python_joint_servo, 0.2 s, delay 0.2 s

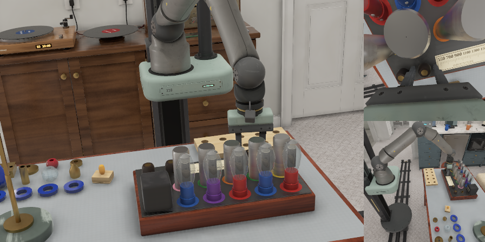R joints -14 51 -4 81 4 48 19, 641 126 70, 0 0 -100, -18 -98 0, 46. Torso joints 509. Base. Camera 1767 -186 675, -91 11 -39, 15 99 -7
arm.servo_j([-0.248, 0.899, -0.066, 1.406, 0.073, 0.835, 0.335])
arm.gripper.move(0.046)
torso.move(0.509)
base.move(0.000, 0.000, 0.000)

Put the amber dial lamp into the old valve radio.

arm.servo_j([-0.248, 0.887, -0.066, 1.407, 0.073, 0.849, 0.334])
